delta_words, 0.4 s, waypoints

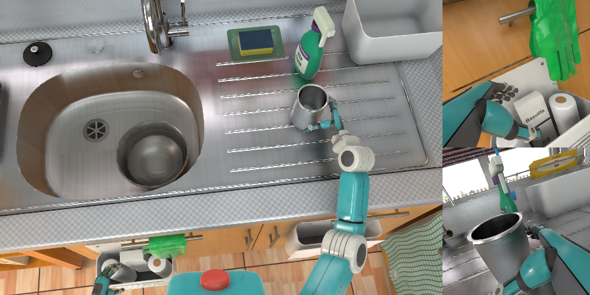R 221 879 460, -81 34 47, 50 1 86, 63, tips 10 -25 70, 14 87 70, 2 88 71, -8 88 68, -21 83 54. L -284 1194 99, 55 75 37, 11 37 -92, 56, tips 10 2 82, 14 -64 83, 3 -64 83, -8 -65 80, -19 -64 70. Camera 1676, 0 92 38, 100 0 0

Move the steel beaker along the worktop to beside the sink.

R left 11 away 7t500500500i500500500m500499500r500499501l500500501 L right 0 open 1t500500500m500501500r500499500l500500500
